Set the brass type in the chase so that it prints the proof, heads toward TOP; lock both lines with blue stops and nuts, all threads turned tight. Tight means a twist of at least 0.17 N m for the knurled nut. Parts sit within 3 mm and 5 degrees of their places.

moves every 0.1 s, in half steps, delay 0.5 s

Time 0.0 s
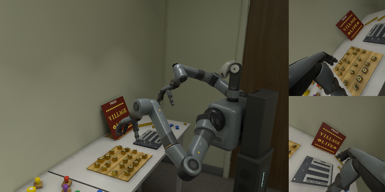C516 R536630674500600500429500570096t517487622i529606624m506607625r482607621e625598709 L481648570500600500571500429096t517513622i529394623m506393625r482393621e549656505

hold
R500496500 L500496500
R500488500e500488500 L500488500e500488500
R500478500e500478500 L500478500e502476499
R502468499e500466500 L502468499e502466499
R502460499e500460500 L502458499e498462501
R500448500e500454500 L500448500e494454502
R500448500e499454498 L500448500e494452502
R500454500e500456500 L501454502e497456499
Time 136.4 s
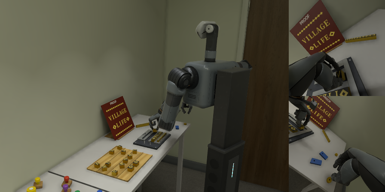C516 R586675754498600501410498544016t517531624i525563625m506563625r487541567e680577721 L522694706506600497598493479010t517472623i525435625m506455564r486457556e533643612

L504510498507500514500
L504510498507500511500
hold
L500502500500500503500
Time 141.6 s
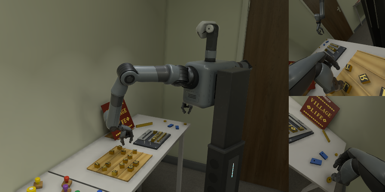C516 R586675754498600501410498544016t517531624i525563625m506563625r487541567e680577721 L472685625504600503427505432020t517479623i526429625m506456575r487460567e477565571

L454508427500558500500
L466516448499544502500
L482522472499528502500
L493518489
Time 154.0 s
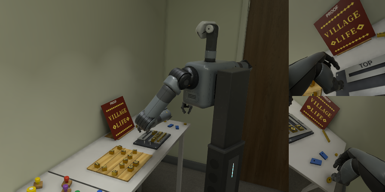C516 R586675754498600501410498544016t517531624i525563625m506563625r487541567e680577721 L499686671497600503599503484020t517479623i526429625m506456575r487460567e501630581

L441496411500496500500e492416438
L443500416500496500500e494418451
L450506426500496500500e497432466
L464516449499496502500
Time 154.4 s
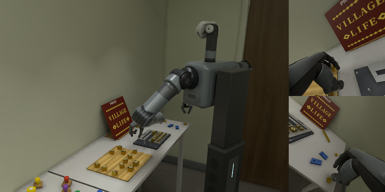C516 R586675754498600501410498544016t517531624i525563625m506563625r487541567e680577721 L485685651497600502599503487020t517479623i526429625m506457575r487460567e497617563

L479520472
L492514488
hold
hold
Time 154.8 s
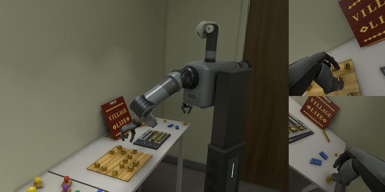C516 R586674754498600501410498544016t517531624i525563625m506563625r487541567e680577721 L473685633497600502599503490020t517479623i526429625m506457575r487460567e496600549

L498516499
L498532499
L500540497498498499500
L500540497
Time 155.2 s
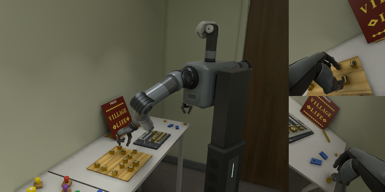C516 R586675754498600501410498544016t517531624i525563625m506563625r487541567e680577721 L469688627497600501600503492020t517479623i526429625m506457575r487460567e496595546

L498534499
L498524499
hold
L500502500
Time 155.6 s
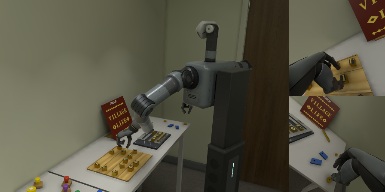C516 R586675754498600501410498544016t517531624i525563625m506563625r487541567e680577721 L469693627497600501600503492020t517479623i526429625m506457575r487460567e497598547

hold
Lt500496500i500504500
hold
hold
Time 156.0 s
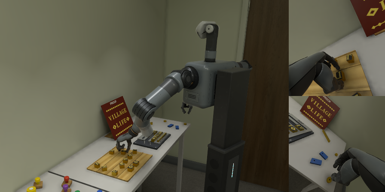C516 R586675754498600501410498544016t517531624i525563625m506563625r487541567e680577721 L469699626497600500600503493020t517479623i526429625m506457575r487460567e499603548

Lt500497500i500504500
hold
Lt500497500i500504500
Lt500502500i500501500
Lt500498500i500503500
Lt500494499i499506498m500500497r500500497
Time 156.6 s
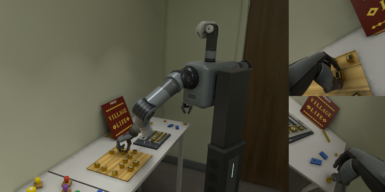C516 R586675754498600501410498544016t517531624i525563625m506563625r487541567e680577721 L469699627497600500600503493015t517476623i525432625m506457575r487460567e499604548

Lt500490498i499509497
Lt501491498m500500497r500500497
Lt501490498i499509498m500500497r500500497
Lt502490498m500500497r500500497
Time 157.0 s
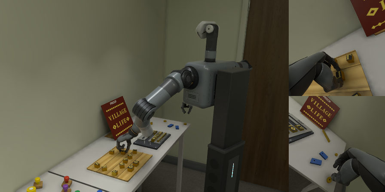C516 R586675754498600501410498544016t517531624i525563625m506563625r487541567e680577721 L469699627497600500600503493012t517474623i525435625m506457575r487460567e499604548

Lm500500497
Li499509497m500500497r500500497
L500492500
L500480500t503490498m500500497r500499497
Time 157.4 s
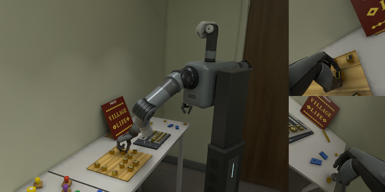C516 R586675754498600501410498544016t517531624i525563625m506563625r487541567e680577721 L469699626497600500600503493011t516473623i525437624m506456572r487459564e499604548

L505460504e488470495
L511438512500502500500e483460496
L524436533498502499500m500499498r500499498e485482506
L542458562498502496500e492528525
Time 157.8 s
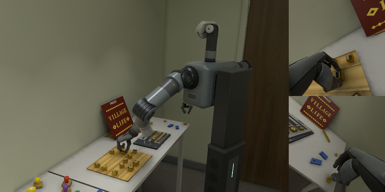C516 R586675754498600501410498544016t517531624i525563625m506563625r487541567e680577721 L469699626497600500600503493010t516473623i525437625m506456568r487459561e499604548

L556480583498504496500e498564543
L560494590498504496500e504580558
L562500591500504497500e506582568
L562502591500504497500e508576575
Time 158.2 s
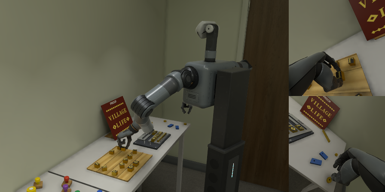C516 R586675754498600501410498544016t517531624i525563625m506563625r487541567e680577721 L470691628497600501600503492010t516473623i525436625m506456566r487459558e497598547

L560502590498504496500e511570580
L562500591498504496500e515562585
L563500590500504497500e516554589
L562500591500504497500e518544591
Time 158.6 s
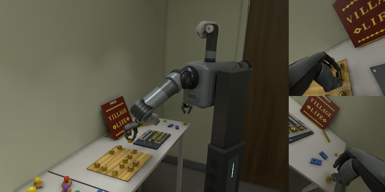C516 R586675754498600501410498544016t517531624i525563625m506563625r487541567e680577721 L480685643500600499599500490011t517473623i525436625m506455564r486458556e496609555

L560502590500504494500e522538595
L562502588500504494500e527530593
L559504586500504497500e528524591
L555510580500504497500e530516585
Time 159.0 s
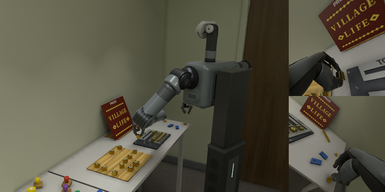C516 R586675754498600501410498544016t517531624i525563625m506563625r487541567e680577721 L494686663502600498599498487011t517473623i525436625m506455564r486458556e498624573

L542518562500504497500
L524524536
L510522513
hold
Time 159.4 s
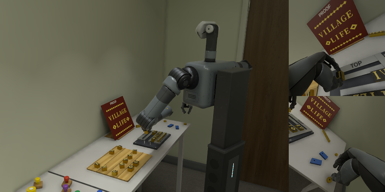C516 R586675754498600501410498544016t517531624i525563625m506563625r487541567e680577721 L507686683505600497599495484011t517473623i525436625m506455564r486458556e503633593

L501502498
hold
L500500500
L498502499
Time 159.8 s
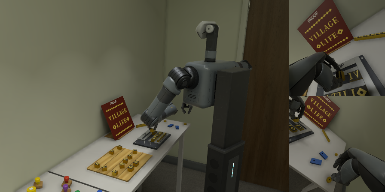C516 R586675754498600501410498544016t517531624i525563625m506563625r487541567e680577721 L516690696506600497598494482011t517473623i525436625m506455564r486458556e509635608

L498506499498502499500
L500508497498504499500
L500510500
L500510500
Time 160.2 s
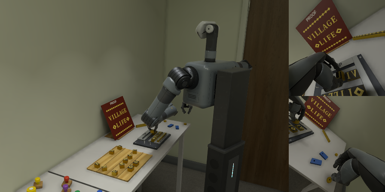C516 R586675754498600501410498544016t517531624i525563625m506563625r487541567e680577721 L517691697506600497598494482011t517473623i525436625m506455564r486458556e509636608

L502510501
L502510501
L499510502
L497506503
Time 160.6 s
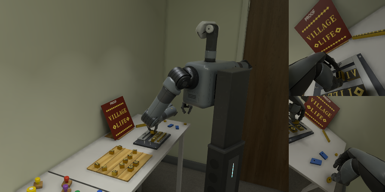C516 R586675754498600501410498544016t517531624i525563625m506563625r487541567e680577721 L517693696506600496598493480011t517473623i525436625m506455564r486458556e509636608

L500506503503500505500
L503510503505500509500
L503510500505500512500
L503510500507500514500
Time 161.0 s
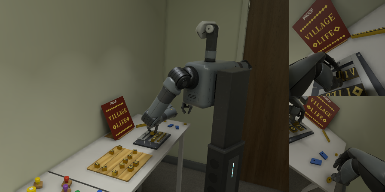C516 R586675754498600501410498544016t517531624i525563625m506563625r487541567e680577721 L517695697507600496598493480011t517473623i525436625m506455564r486458556e510636608

L503506500
hold
hold
L499502502t502494499i500505499
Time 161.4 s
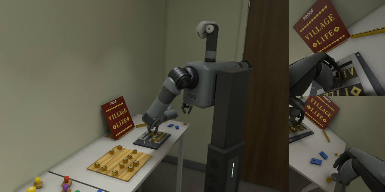C516 R586675754498600501410498544016t517531624i525563625m506563625r487541567e680577721 L517697697503600498598496480011t516474623i525437624m506455564r486458556e511636608

Lt500499500i500501500
Lt500501500i500499500
Lt500502500i500498500
Lt500502500i500498500
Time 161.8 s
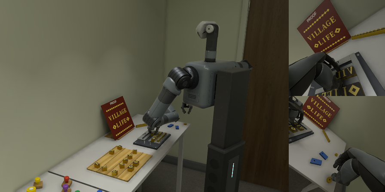C516 R586675754498600501410498544016t517531624i525563625m506563625r487541567e680577721 L518698697497600501598503480011t516473623i525437624m506455564r486458556e511637608

Lt501502500i500498500
hold
hold
Lt501502500
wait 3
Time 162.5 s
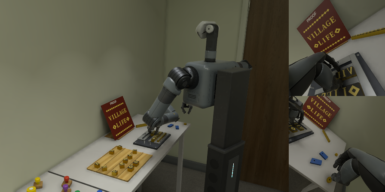C516 R586675754498600501410498544016t517531624i525563625m506563625r487541567e680577721 L517698697498600501598503480015t516476623i525434625m506455564r486458556e511637608

L501486498
L500468497499502502500e487492497
L491456492500518503500t501500500i500499500m500500502r500501502e464482480
L482454485500538500500t500502500i500496500m500500506r500501505e444472458
L472464474500554500500i500495500r500503506e431458437
L465476468500562500500t500501500m500500506r500502506e427444426
L463486464500564500500m500500505r500500506e431434421
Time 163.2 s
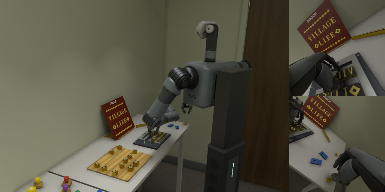C516 R586675754498600501410498544016t517531624i525563625m506563625r487541567e680577721 L518696697498600501598503479017t516477623i525434625m506455564r486458556e511637608

L461492465500566500500m500501505r500499504e438426425
L463496466500566500500e446420431
L461498465501564498500r500500501e454416440
L460498464501564498500
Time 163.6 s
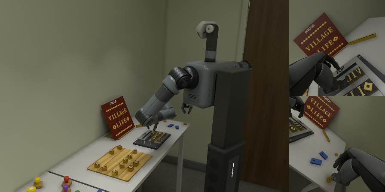C516 R586675754498600501410498544016t517531624i525563625m506563625r487541567e680577721 L513688693497600502587503451020t517479623i526430625m506456569r487460561e501631600

L460498464500566500500
L461498465498566499500
L461500465498564499500
L463500466500562500500
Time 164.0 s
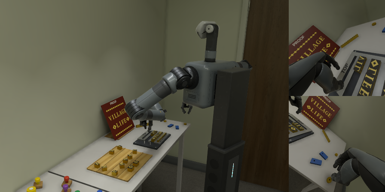C516 R586675754498600501410498544016t517531624i525563625m506563625r487541567e680577721 L505686685498600502554503416020t517479623i526428625m506457575r487459566e487615584

L466500469498560499500
L468498473498554499500
L468498476500548500500
L468500476500546500500e486422579
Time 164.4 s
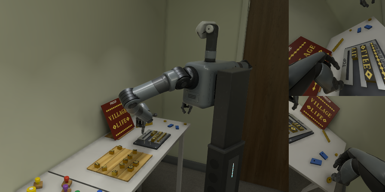C516 R586674754498600501410498544016t517531624i525563625m506563625r487541567e680577721 L497686677500600503508503400020t517479623i526428625m506457575r487460566e480597576

L463498472500552500500e493440580
L460498467497560500500e497464568
L459498465497564500500e500490544
L461502462496566502500e499512526
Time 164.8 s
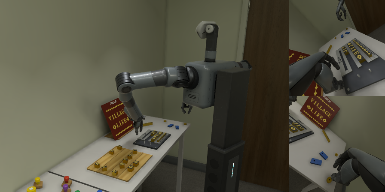C516 R586675754498600501410498544016t517531624i525563625m506563625r487541567e680577721 L490685670501600503466503406020t517479623i526428625m506457575r487460566e474578582

L463500464497566500500e499524517
L461500465497566500500e497528516
L461502465499564502500e500534516
L461500465499564502500e501534514
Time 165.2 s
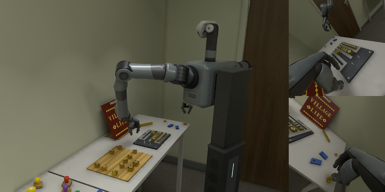C516 R586675754498600501410498544016t517531624i525563625m506563625r487541567e680577721 L483685664503600503431504427020t517479623i526428625m506457575r487460566e472565597

L461502465499566502500e501534517
L461502465497566503500e502526523
L465508468497562503500e502526525
L468510473499556502500
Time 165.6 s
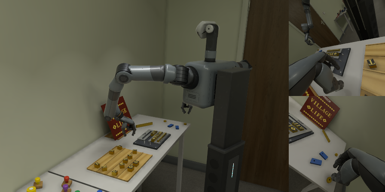C516 R586675754498600501410498544016t517531624i525563625m506563625r487541567e680577721 L474684655504600501405504468020t517479623i526428625m506457575r487460566e472569600

L477516481499540502500
L488520490499524502500
L495514496499512502500
hold
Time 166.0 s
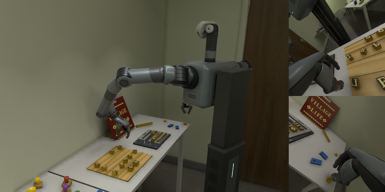C516 R586675754498600501410498544016t517531624i525563625m506563625r487541567e680577721 L466684647503600499401503516020t517479623i526428625m506457575r487460566e472575603

L500500500
hold
L500502500
L500516500500498500500
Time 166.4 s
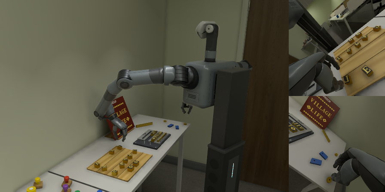C516 R586675754498600501410498544016t517531624i525563625m506563625r487541567e680577721 L462687643503600498409504541020t517479623i526428625m506457575r487460566e473579608

L500530500498498499500
L500540500496498499500
L499542502497496500500
L500534500
L500522497
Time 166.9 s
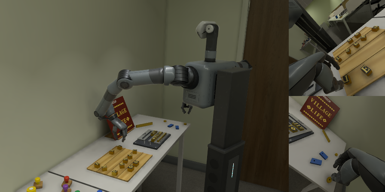C516 R586675754498600501410498544016t517531624i525563625m506563625r487541567e680577721 L462687643502600498409503541020t517479623i526428625m506457575r487460566e473579608

L500512500
hold
L500500500
Lt500498500i500501500
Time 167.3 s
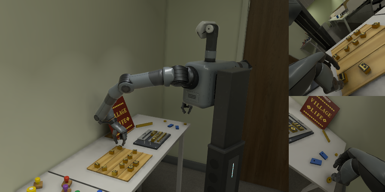C516 R586675754498600501410498544016t517531624i525563625m506563625r487541567e680577721 L462695643503600496408505539020t517479623i526428625m506457575r487460566e475587611

Lt500496500i500504500
hold
Lt500496500i500504500
Lt500497500i500504500
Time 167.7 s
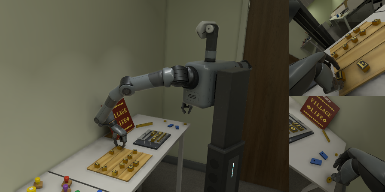C516 R586675754498600501410498544016t517531624i525563625m506563625r487541567e680577721 L462698643503600496408504539020t517479623i526428625m506457575r487460566e476590612

Lt500497500i500504500
Lt500497500i500504500
Lt500499500i500501500
Lt501495499i500504499m500500499r500500499
Lt501491498i499508497m500500497r500500497
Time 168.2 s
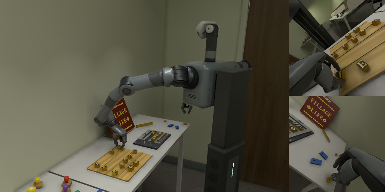C516 R586675754498600501410498544016t517531624i525563625m506563625r487541567e680577721 L462698643503600496408504539015t517475623i525432625m506457575r487460566e475590612

Lt501490498i499509497
Lt501490498i499510497m500500497r500500497
Lm500500497r500500497
Lm500500497
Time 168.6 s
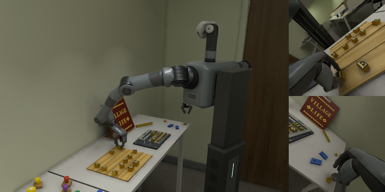C516 R586675754498600501410498544016t517531624i525563625m506563625r487541567e680577721 L462698643503600496408504539012t517474624i525435625m506457575r487460566e475590612

Lm500500497r500500497
L500498500
L500486500m500500497r500500497
L500472500
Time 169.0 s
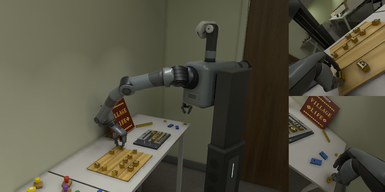C516 R586675754498600501410498544016t517531624i525563625m506563625r487541567e680577721 L462698643503600496408504539010t516472623i525436624m506456572r487460563e475590612

L503460503500486500500
L508452506500470500500m500500497r500499499
L515454513500454500500
L523462519502440501500
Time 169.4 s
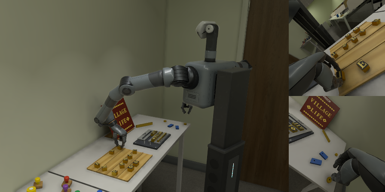C516 R586675754498600501410498544016t517531624i525563625m506563625r487541567e680577721 L462698643503600496408504539010t516472623i525436624m506456568r487460560e475589612

L529474527502434501500t503490498m500499499r500499499
L534486531502434501500e496478458
L538496532503436500500e499482460
L538498532502434501500
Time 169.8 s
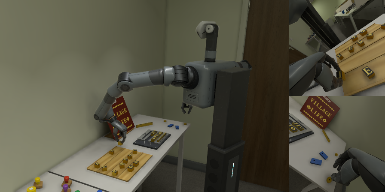C516 R586675754498600501410498544016t517531624i525563625m506563625r487541567e680577721 L463689644503600497403503525010t516472623i525436624m506456565r487459558e473583608

L538500532502434501500
L537500534502434501500
L537502534502434501500
L538502532500434500500
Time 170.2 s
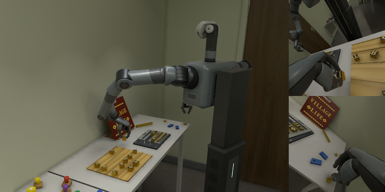C516 R586675754498600501410498544016t517531624i525563625m506563625r487541567e680577721 L469685651502600498403501477010t516472623i525436625m506456563r487458557e472577597

L540500533499434502500
L540500533500436503500
L540502533500436503500
L538502532499434502500
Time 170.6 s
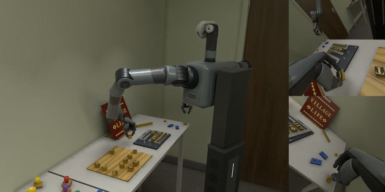C516 R586675754498600501410498544016t517531624i525563625m506563625r487541567e680577721 L478685658501600499425500434011t517472623i525436625m506455563r487458557e472574589

L537500534499434502500
L538502532499434502500
L540502533499434502500
L540502533499434502500
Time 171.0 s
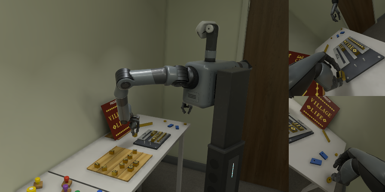C516 R586675754498600501410498544016t517531624i525563625m506563625r487541567e680577721 L486685666500600498465499406011t517472623i525436625m506455563r487458557e473574584

L540502533497436500500
L541502535498436499500
L541502535497436500500e511558564
L539502535497434500500e518560572
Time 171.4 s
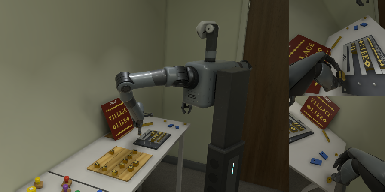C516 R586675754498600501410498544016t517531624i525563625m506563625r487541567e680577721 L494686673500600497514497401011t517472623i525436625m506455563r487458557e473578585

L539504535497434500500e525562573
L540506533497436500500e533562572
L537512531498438499500e540560567
L532518527498444499500e543556557
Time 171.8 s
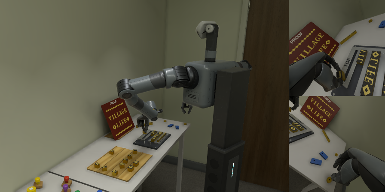C516 R586675754498600501410498544016t517531624i525563625m506563625r487541567e680577721 L502686680503600496558495419011t517472623i525436625m506455563r487458557e474589594

L521522518498460499500e536542541
L511520509500476500500
L503512503
hold
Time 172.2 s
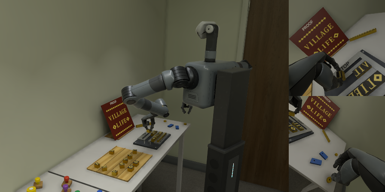C516 R586675754498600501410498544016t517531624i525563625m506563625r487541567e680577721 L510687688505600496589494456011t517472623i525436625m506455563r487458557e479602609

hold
L500500500500500500500
hold
L498504499
